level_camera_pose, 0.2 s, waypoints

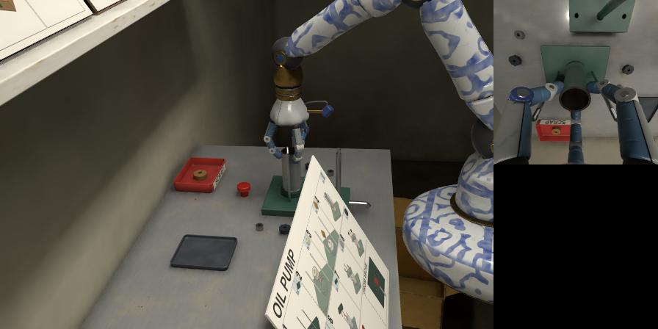R 64 590 1157, -1 100 0, -67 -1 -74, 40, tips 0 -29 146, 24 14 145, -24 14 145. Base. Camera 721, -4 47 88, 100 8 0
R516648539499600500433499426040t500500500i500500500m500500500 B500500500

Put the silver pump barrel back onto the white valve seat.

R516649539499600500433499426025t500519493i477487488m522487488
